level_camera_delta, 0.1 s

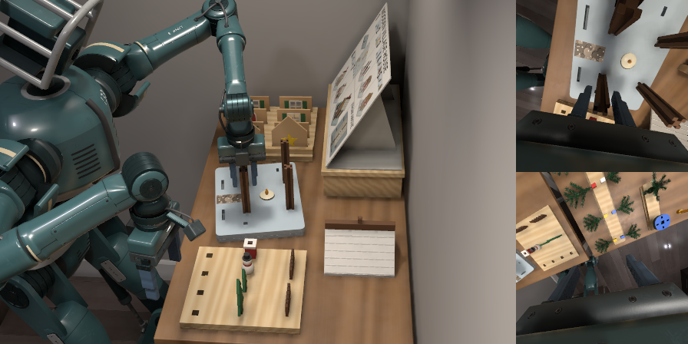R -215 873 887, 0 100 0, -31 0 -95, 84. L -99 1080 1407, 0 100 -1, 100 0 5, 36. Base. Camera 1202, -4 60 80, 100 6 0

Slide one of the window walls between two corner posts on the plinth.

R500500500 L500498500500500500500 B500500500
